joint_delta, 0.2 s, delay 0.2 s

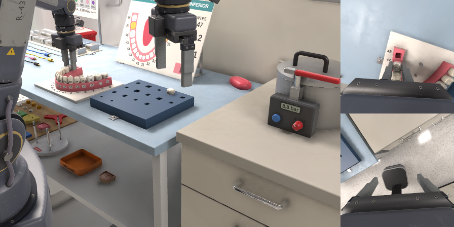R joints -27 20 -10 93 -16 74 30, 443 -139 253, 0 1 -100, -12 -99 -1, 110. L joints 52 47 19 56 -31 68 -2, 465 613 55, 0 0 -100, 48 -88 0, 24. Torso joints 516. Base. Camera 35 -781 511, 48 77 -42, 85 -53 -1

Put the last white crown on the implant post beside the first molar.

R500501500499500500500500 L500503500497500502499515
